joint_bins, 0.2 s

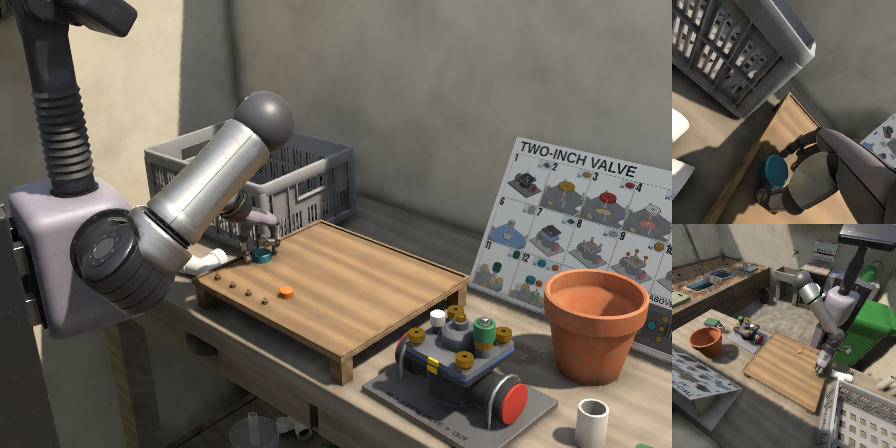R joints 126 -1 60 115 74 60 -64, 402 128 71, -1 0 -100, 100 9 -1, 31, tips 13 9 104, 13 69 105, 5 36 62, -8 34 55. Torso joints 773. Base. Camera -179 -1133 768, 47 78 -42, 85 -53 -4

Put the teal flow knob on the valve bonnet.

128 128 128 128 128 128 128 75 128 132 128 128 124 128 128 128 128 128 128 128 128 128 128 128
